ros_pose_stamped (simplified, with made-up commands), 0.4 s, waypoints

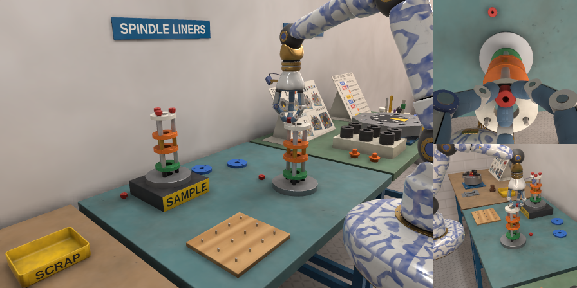R 519 -107 1057, 0 1 -100, -55 -84 -1, 16, tips 0 -15 146, 15 7 146, -13 8 146. Base. Camera -78 755 1289, 71 -64 -29, -68 -73 -4
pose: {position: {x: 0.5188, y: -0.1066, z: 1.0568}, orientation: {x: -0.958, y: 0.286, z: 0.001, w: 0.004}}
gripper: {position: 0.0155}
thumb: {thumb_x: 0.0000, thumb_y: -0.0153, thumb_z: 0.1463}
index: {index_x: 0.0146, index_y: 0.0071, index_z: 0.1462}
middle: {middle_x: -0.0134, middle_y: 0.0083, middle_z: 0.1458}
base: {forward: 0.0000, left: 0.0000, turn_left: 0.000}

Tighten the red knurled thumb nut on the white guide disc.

pose: {position: {x: 0.5190, y: -0.1074, z: 1.0577}, orientation: {x: -0.780, y: 0.626, z: 0.001, w: 0.003}}
gripper: {position: 0.0014}
thumb: {thumb_x: 0.0000, thumb_y: -0.0053, thumb_z: 0.1423}
index: {index_x: 0.0011, index_y: 0.0025, index_z: 0.1393}
middle: {middle_x: -0.0038, middle_y: 0.0009, middle_z: 0.1408}
base: {forward: 0.0000, left: -0.0004, turn_left: 0.000}
